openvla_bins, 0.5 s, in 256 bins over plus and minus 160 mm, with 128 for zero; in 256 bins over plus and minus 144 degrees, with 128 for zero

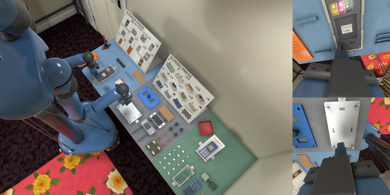R -142 41 1418, 0 41 91, -68 67 -30, 0. L -398 -187 1574, -1 40 92, 27 88 -38, 3. Base. Camera 1407, 0 -40 -92

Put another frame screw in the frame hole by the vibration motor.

128 128 128 128 128 128 1 126 131 134 128 129 128 0 128 128 128
